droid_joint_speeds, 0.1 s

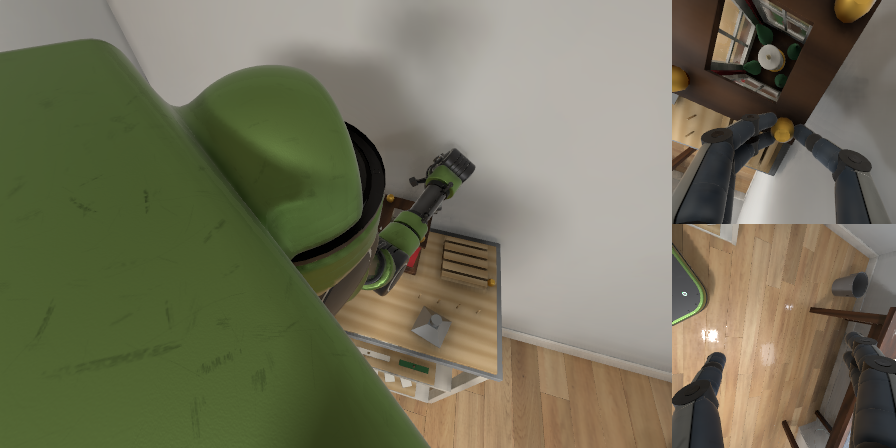R joints 21 -21 111 0 -105 -1, 339 -316 111, 40 -15 -90, 85 -31 43, 126, tips 0 -75 146, 12 74 147, -12 74 147. L joints 29 26 73 -24 -71 -138, 577 539 211, -3 -5 -100, 36 93 -5, 17, tips 0 18 145, 12 -16 147, -12 -16 146. Torso joints 842. Base. Head 68 55. Camera 61 68 998, 22 54 -82, 93 -38 0

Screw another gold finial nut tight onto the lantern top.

[0.00, 0.01, -0.01, 0.00, 0.00, 0.00, 0.00, 0.000, 0.000, 0.000, 0.000, 0.000, 0.000, 0.000, 0.000, 0.000, -0.17, 0.18, -0.27, -1.09, -0.53, 1.96, 0.98, 0.000, 0.027, 0.006, 0.000, -0.033, 0.009, 0.000, -0.028, 0.010, 0.000, 0.000, 0.000, 0.00, 0.00, 0.00]
